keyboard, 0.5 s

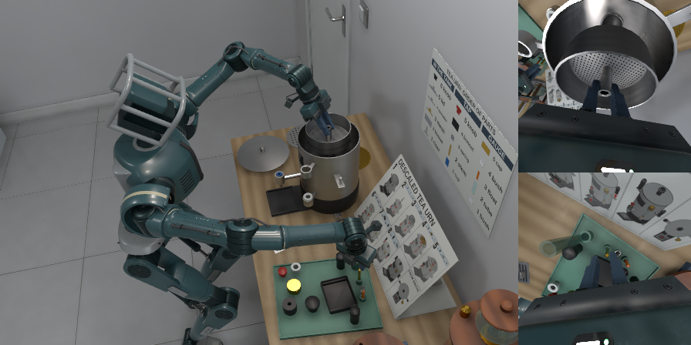R 154 1319 861, 12 98 14, 76 0 -65, 20. L 104 1114 1258, 40 89 -24, 53 -1 85, 21. Base. Camera 1432, -8 71 69, 99 11 0

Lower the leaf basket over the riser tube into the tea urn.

L> a1 f50 x11
